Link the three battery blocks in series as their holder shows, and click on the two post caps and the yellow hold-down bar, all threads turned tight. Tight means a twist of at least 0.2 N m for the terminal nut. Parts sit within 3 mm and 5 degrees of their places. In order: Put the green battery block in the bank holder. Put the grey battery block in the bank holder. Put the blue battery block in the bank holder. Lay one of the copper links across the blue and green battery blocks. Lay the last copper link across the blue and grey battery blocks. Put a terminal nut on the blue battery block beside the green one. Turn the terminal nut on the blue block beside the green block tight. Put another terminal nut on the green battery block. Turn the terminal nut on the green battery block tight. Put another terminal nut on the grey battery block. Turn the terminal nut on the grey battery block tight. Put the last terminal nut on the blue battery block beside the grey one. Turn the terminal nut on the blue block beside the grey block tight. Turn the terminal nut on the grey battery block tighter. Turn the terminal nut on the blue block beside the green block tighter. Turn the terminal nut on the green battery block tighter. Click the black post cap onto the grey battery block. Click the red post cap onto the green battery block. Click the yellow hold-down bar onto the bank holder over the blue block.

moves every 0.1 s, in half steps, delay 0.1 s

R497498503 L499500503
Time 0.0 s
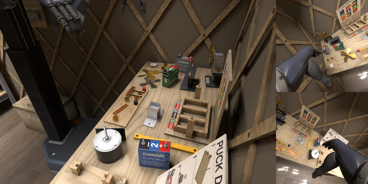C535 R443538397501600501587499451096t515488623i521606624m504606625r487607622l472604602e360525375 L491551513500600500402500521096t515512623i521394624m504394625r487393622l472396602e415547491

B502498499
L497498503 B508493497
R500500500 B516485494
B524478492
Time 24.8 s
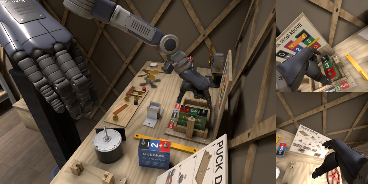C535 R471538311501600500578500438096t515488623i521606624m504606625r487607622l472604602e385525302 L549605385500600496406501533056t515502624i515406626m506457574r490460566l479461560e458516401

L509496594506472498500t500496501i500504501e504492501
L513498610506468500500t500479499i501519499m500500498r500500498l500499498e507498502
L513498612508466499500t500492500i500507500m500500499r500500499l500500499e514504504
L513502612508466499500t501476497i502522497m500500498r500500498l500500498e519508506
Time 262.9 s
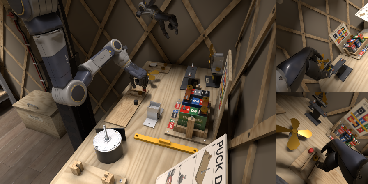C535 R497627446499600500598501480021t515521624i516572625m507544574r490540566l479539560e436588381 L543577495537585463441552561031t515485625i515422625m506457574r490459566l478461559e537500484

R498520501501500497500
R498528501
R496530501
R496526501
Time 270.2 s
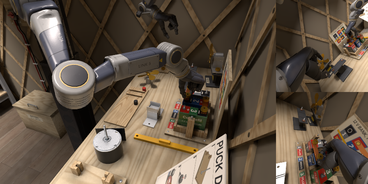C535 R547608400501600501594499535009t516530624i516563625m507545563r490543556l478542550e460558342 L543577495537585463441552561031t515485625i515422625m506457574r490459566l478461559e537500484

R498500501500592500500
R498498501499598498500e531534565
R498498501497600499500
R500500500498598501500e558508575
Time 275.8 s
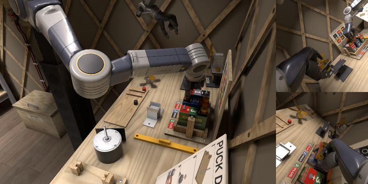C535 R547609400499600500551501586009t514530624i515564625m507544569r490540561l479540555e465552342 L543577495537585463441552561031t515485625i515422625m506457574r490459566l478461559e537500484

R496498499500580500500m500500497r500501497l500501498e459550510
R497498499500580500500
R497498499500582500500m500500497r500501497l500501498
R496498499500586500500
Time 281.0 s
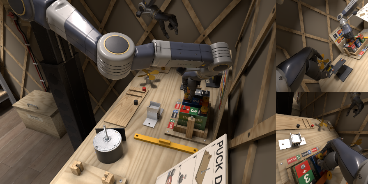C535 R547609400500600500477500597010t515529625i515565626m506543574r490540566l479539559e483546357 L543577495537585463441552561031t515485625i515422625m506457574r490459566l478461559e537500484

R497500499500522500500t501507498i501489497m500500499r500500499l500500499
R497498499500546500500t502512497i502485496m500500497r500500497l501500497e464516464
R497498497500570500500t502514496i502485496
R496500495500584500500m500500497r500500497l501501497
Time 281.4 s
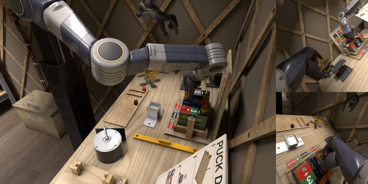C535 R547609400500600500504500600009t515529624i515564626m506543572r490540564l479539557e475550349 L543577495536585463441552561031t515485625i515422625m506457574r490459566l478461559e538500484

R497500497500592500500m500500497r500500497l501500497e435524453
R496498499500590500500i502485495m500500497r500500497l500500498
R496498499501584497500m500500497r500500497l500500498e451534487
R497500499499582498500
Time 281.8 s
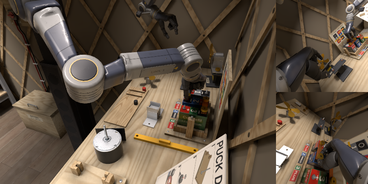C535 R546609400499600500565500576009t515530624i515564626m506544569r490540560l479539554e462556342 L543577495537585463441552561031t515485625i515422625m506457574r490459566l478461559e537500484

R497498499500582500500m500500497r500501497l500501498
R496498499500582500500
R496498499500586500500m500500497
R497500499500594500500r499501499l500501499
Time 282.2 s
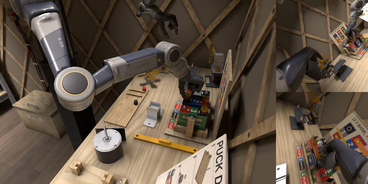C535 R546609400500600500597500524009t515530624i515564626m507544566r490541558l479540552e458564347 L543577495537585463441552561031t515485625i515422625m506457574r490459566l478461559e537500484

R498500501500604500500
R498498501498610501500i502485496m500501498r500501499l500501499e551516573
R497498499498612501500
R497498499498612501500e569488584
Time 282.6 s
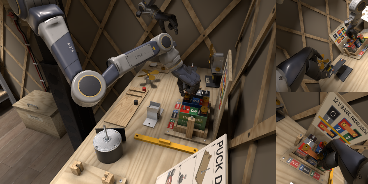C535 R546609400500600501585500448009t515529624i515563626m507544563r490542557l478541551e467569363 L543577495537585463441552561031t515485625i515422625m506457574r490459566l478461559e537500484

R498500501498614501500i502486496r499501499
R498500501498614501500e572464587
R497498499501610502500
R497498499501596502500
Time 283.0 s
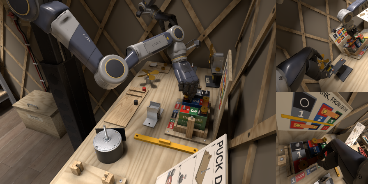C535 R546609400501600500517500401010t513528624i515562626m507545562r490542556l478542551e481563381 L543577495537585463441552561031t515485625i515422625m506457574r490459566l478461559e537500484

R498498501501576502500
R496498501501542502500
Rt505514496i502487496r500501500
R498498501500502500500
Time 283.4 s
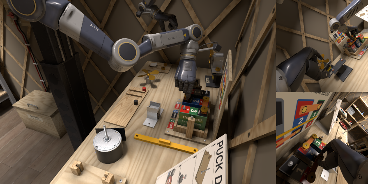C535 R546609400500600500471500404010t513529624i515563626m507545562r490542556l478542551e486559389 L543577495537585463441552561031t515485625i515422625m506457574r490459566l478461559e537500484

hold
hold
R497498499502498499500t503511497i502490497
R497498499502490499500t501503499i501497499
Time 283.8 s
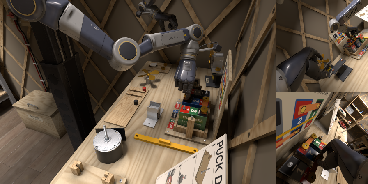C535 R546609400500600500471500404010t514529624i515563626m507545562r490543556l478542551e486559389 L543577495537585463441552561031t515485625i515422625m506457574r490459566l478461559e537500484

R499498498500464500500t500499500i500501500e490510472
R499498498500436500500t499498500i499502500
R495500498500416500500t500497500i500503500
R495500498500404500500t500496500i500503500
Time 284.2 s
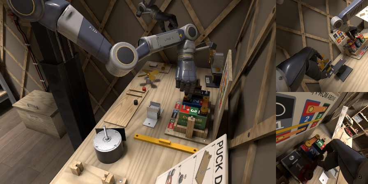C535 R547609400501600500506500400013t514527624i515565626m507545562r490543556l478542551e480564379 L543577495536585463441552561031t515485625i515422625m506457574r490459566l478461559e537500484

R496500499500400500500e449522420
R496498499500398500500t501500500i500502500m500499504r500499502l500499502
R496498499500398500500m500498507r500498506l501498505e443510420
R498500501500398500500m500499509r500499504l500499504
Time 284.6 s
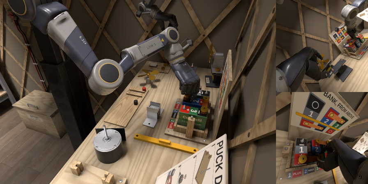C535 R546609400500600500574500433017t515524624i515569626m507544565r490542557l478541552e468568361 L543577495537585463441552561031t515485625i515422625m506457574r490459566l478461559e538500484

R498498501500398500500m500500503r500497504e448492429
R497498499500398500500i500499499m500500502r500498504l500500502
R499498496500402500500m500500502e477464438
R499498498502408499500m500501503
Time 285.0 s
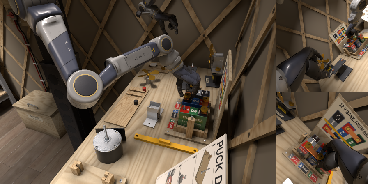C535 R546609400500600499600500504015t515525624i515568625m507543570r490539563l478540556e459564347 L543577495537585463441552561031t515485625i515422625m506457574r490459566l478461559e537500484

R499498498502414499500m500500502r500501502l501500502
R501498496500420500500m500500502
R501498497501422502500
R500498500503420501500l500500501
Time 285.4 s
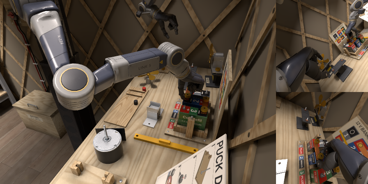C535 R546609400500600499577501563016t515525624i515569625m507543573r490540566l479540558e462555341 L543577495537585463441552561031t515485625i515422625m506457574r490459566l478461559e537500484

R500496500502418499500l500499501
R500496500499412498500
R498498501500402500500
R499498503502408499500e580460561
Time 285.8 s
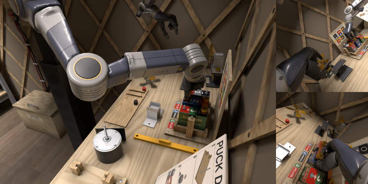C535 R546609399500600499523501597016t515525624i515569625m507543574r490540566l478539559e474550349 L543577495537585463441552561031t515485625i515422625m506457574r490459566l478461559e537500484

R499496503502422499500
R497496499499448498500
R496498499499478498500
R495500498500496500500
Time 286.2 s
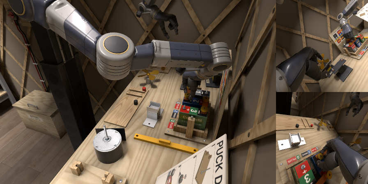C535 R547609400500600500473500596016t515525624i515569625m507543574r490540566l478539559e484545358 L543577495537585463441552561031t515485625i515422625m506457574r490459566l478461559e538500484

hold
Ri500501500
Rt500505500i500497500
hold
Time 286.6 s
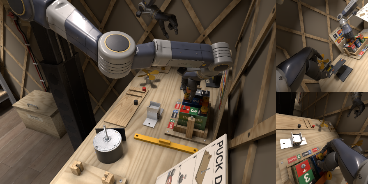C535 R547609400500600501473499596016t515525624i515569625m507543574r490540566l478539559e484545358 L543577495537585463441552561031t515485625i515422625m506457574r490459566l478461559e537500484

R496500499500502500500i500496500
R496500499500504500500t500504500i500499500
R496500499500508500500t500501500i500499500
R496500499500516500500t501506498i501494498m500501499r500500499l501500499
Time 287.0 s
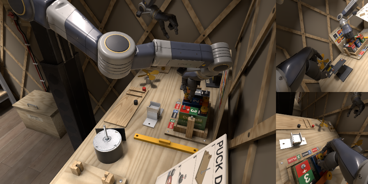C535 R547609400500600500475500597010t515529625i515567625m507543574r490540566l478539559e483545357 L543577495537585463441552561031t515485625i515422625m506457574r490459566l478461559e537500484

R497500499500536500500t501511497i501489497m500500497r500500497l501500497
R497500499500562500500t502512497i502488497m500500497e449524450
R497500497499580498500m500500497r500500497l501500497
R495500498499590498500i501489497m500500497r500500497l501501497
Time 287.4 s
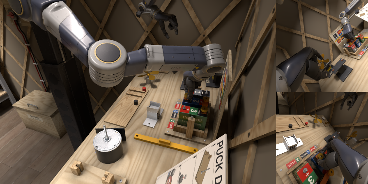C535 R547609400500600500511500599008t515531624i516565625m507543571r490540563l479539557e473550348 L543577495536585463441552561031t515485625i515422625m506457574r490459566l478461559e537500484

R496500499500592500500t502511497m500500497
R497500499503588501500m500500497r500500497l500500498e449530480
R497500499502582499500m500500497l500500498
R497500499500582500500m500500497r500501497e472530503
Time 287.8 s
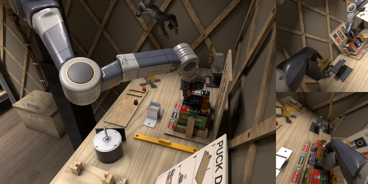C535 R546609400500600500570500571008t515531624i515565625m507543567r490540560l479540554e461557342 L543577495537585463441552561031t515485625i515422625m506457574r490459566l478461559e537500484

R497500499500582500500
R497500499500584500500m500501498r500501498l500501499
R497500499498592501500
R499500498498602501500e523534562
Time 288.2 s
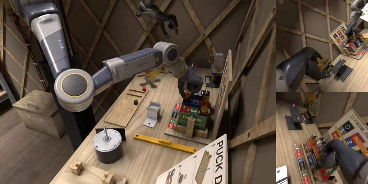C535 R546609400500600501599500516008t515531624i515565625m507544564r490541557l479540552e458566349 L543577495537585463441552561031t515485625i515422625m506457574r490459566l478461559e537500484

R499500498500608500500m500501499r499501499l500501499
R499500498500612500500e558508577
R499500498498614501500
R499498496498614501500r500502499
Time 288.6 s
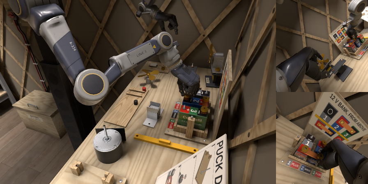C535 R546609400500600501579501438010t515530624i515565625m507545563r490542556l478542551e469569365 L543577495537585463441552561031t515485625i515422625m506457574r490459566l478461559e537500484

R499500496498614501500e572468585
R499500496498614501500
R499498496500602500500
R497498497501586502500i502492498e544458565
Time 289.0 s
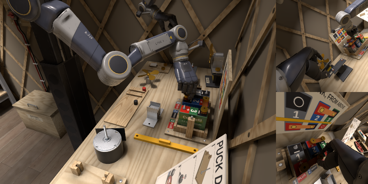C535 R546609400501600500505500400010t514529624i515563624m507545563r490543556l478542551e482562383 L543577495537585463441552561031t515485625i515422625m506457574r490459566l478461559e537500484

R497498497501558502500
R497498497500524500500
hold
hold
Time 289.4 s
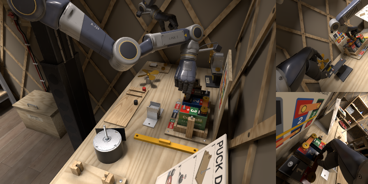C535 R546609400500600500471500404010t514529624i516564625m507545563r490543556l478542551e486558389 L543577495537585463441552561031t515485625i515422625m506457574r490459566l478461559e537500484

R499500496502498499500t502510497i500494498
R499500496502490499500t500503499i500498499
R499498496500464500500t500499500i500501500
R499498496500436500500t500498500i501502500
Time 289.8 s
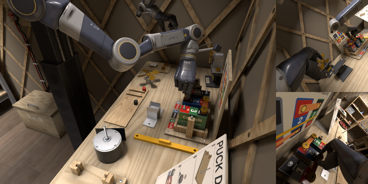C535 R546609400500600500477500403011t514528624i516564625m507545563r490543556l478542551e484560386 L543577495537585463441552561031t515485625i515422625m506457574r490459566l478461559e537500484

R497500497500414500500e462530433
R496500499500402500500i500501500
R496500499500398500500i500499500
R496500499500396500500i500499500e443518416
